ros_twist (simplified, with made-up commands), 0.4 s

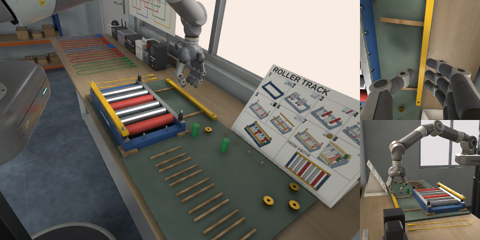R 626 480 930, 2 1 -100, 93 37 3, 24, tips 0 -25 175, 30 23 178, 0 23 178, -30 23 178. Base. Camera 341 -391 1363, 24 78 -58, 97 -24 8

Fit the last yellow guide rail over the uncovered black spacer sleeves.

twist: {linear: {x: 0.023, y: 0.009, z: -0.048}, angular: {x: 0.00, y: 0.00, z: -0.09}}
gripper: {position: 0.024}
thumb: {thumb_x: 0.000, thumb_y: 0.000, thumb_z: 0.000}
index: {index_x: 0.000, index_y: 0.000, index_z: 0.000}
middle: {middle_x: 0.000, middle_y: 0.000, middle_z: 0.000}
ring: {ring_x: 0.000, ring_y: 0.000, ring_z: 0.000}
cmd_vel: {linear: {x: 0.000, y: 0.000}, angular: {z: 0.000}}
